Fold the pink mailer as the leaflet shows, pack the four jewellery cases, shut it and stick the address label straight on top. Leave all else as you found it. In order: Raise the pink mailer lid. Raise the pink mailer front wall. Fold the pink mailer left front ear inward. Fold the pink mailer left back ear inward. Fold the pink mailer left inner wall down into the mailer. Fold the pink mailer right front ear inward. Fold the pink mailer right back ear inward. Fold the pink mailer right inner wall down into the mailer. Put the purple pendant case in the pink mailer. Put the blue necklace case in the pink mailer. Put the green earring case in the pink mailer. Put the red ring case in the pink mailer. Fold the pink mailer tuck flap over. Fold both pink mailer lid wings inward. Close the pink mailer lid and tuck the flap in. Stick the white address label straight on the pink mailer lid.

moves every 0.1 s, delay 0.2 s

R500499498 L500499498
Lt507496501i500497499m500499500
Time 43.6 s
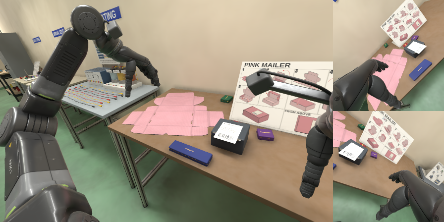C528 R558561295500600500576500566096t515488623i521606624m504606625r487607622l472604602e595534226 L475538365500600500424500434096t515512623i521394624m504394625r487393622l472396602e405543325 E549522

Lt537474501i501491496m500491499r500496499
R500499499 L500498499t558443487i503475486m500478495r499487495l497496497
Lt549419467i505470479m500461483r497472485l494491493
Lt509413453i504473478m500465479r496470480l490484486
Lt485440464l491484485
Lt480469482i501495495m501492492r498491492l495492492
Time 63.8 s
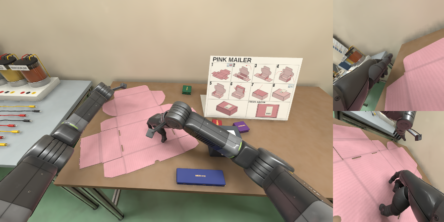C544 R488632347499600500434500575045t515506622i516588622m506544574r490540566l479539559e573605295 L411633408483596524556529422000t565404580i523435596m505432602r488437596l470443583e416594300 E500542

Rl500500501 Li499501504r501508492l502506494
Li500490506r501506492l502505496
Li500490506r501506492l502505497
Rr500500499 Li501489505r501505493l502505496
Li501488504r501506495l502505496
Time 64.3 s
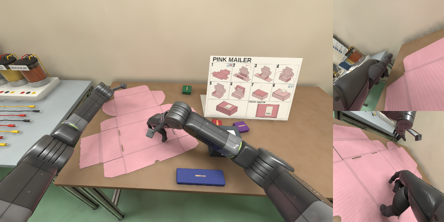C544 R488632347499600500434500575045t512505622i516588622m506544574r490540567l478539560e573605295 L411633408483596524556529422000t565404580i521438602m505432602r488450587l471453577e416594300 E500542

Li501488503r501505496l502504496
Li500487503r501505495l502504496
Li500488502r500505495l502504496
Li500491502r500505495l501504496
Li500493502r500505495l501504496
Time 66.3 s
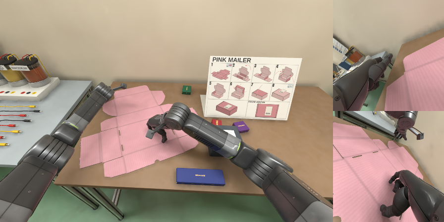C544 R488634348500600500434500575046t512505621i515588622m506544574r490540566l478539560e572605295 L411633409483596524556529422000t565404580i523390616m505432602r491467567l478467562e416594300 E500542

Li501490497
Rt502504499 Li501493498
Rt501505500i500501500 Li500495499
Rt500506500 Li500495498
Rt499507499 Li500495498
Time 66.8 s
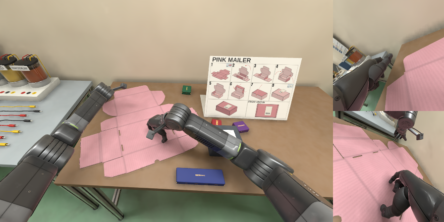C544 R488634348499600501434499575045t512505620i515588622m506544574r490540566l478539560e572606295 L411633409483596524556529423000t565404580i524381615m505432602r491467567l478467562e416594301 E500542

Li500495498
Rt499507499i500499500 Li500496498
Rt499507499 Li500496498
Rt499507499 Li501496497
Ri500498501 Li501496498
Ri500497501 Li500497498
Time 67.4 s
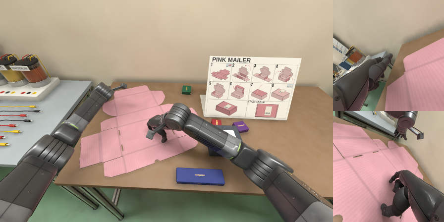C544 R488634348500600500434500575044t512507621i515590622m506544574r490540566l478539560e572605296 L411632409483596524556529423000t565404580i524373612m505432602r491467567l478467562e416594301 E500542

Li500498499
hold
R502511500 L499501502i500499499
Rt500501500
hold
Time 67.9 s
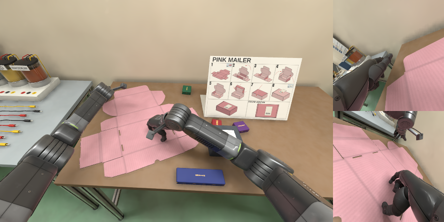C544 R488634348499600501434498575038t511512620i515587622m506544574r490540566l478539560e572606295 L411633409483596524556529423000t565404580i525368609m505432602r491467567l478467562e416594301 E500542

Rt500499500
hold
Rt500499500
Rt500499500 L500504501
Ri501501500 L501513501
L502520501
R503512499i501502500 L501524500
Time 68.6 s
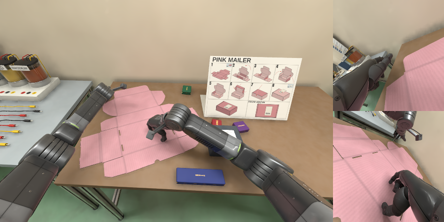C544 R487634348498600501434498575039t511511620i515586622m506544574r490540566l478539560e572606295 L411634410483596524556529423000t565404580i525367608m505432602r491467567l478467562e417594301 E500542

L503518499
Rt499499501 L506509495
Ri500502501 L508503492
Rt499498501 L508502490
Ri500502501 L507502491
